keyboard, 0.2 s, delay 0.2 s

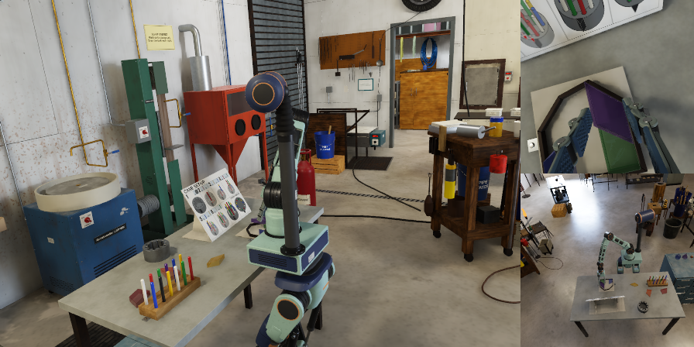R -48 783 1919, -32 93 19, 52 0 85, 51. Base. Camera 850, -2 28 96, 100 8 0

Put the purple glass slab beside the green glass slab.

> f5 x11
